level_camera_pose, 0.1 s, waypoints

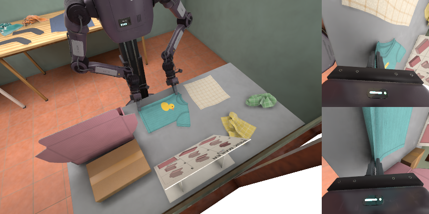R -189 861 573, 13 78 -61, 36 -61 -71, 4. L 77 861 711, 27 79 -55, 36 -61 -71, 4. Base. Camera 885, -4 83 56, 100 4 0
R453715393513578439536439429004 L519715428527579445536439429004 B500500500

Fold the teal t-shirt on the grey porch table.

R452715393513578438536439430018 L519715428528579445535438430018
